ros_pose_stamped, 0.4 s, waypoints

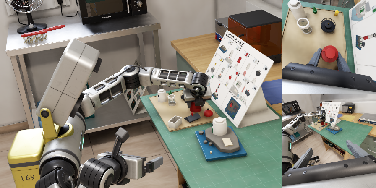R 304 -285 278, 43 80 -42, 89 -46 5, 110. L 559 399 34, -2 59 -81, 100 2 0, 47. Base. Camera 334 -1180 927, 0 89 -46, 99 -5 -10
right_pose: {position: {x: 0.3041, y: -0.2849, z: 0.2784}, orientation: {x: -0.712, y: -0.450, z: -0.470, w: 0.262}}
right_gripper: {position: 0.1100}
left_pose: {position: {x: 0.5587, y: 0.3990, z: 0.0344}, orientation: {x: -0.666, y: -0.679, z: -0.215, w: 0.222}}
left_gripper: {position: 0.0475}
base: {forward: 0.0000, left: 0.0000, turn_left: 0.000}

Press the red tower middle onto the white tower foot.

right_pose: {position: {x: 0.3044, y: -0.2849, z: 0.2786}, orientation: {x: -0.712, y: -0.450, z: -0.470, w: 0.262}}
left_pose: {position: {x: 0.5585, y: 0.3940, z: 0.0494}, orientation: {x: -0.666, y: -0.680, z: -0.217, w: 0.218}}
left_gripper: {position: 0.0370}
base: {forward: -0.0001, left: -0.0001, turn_left: 0.000}
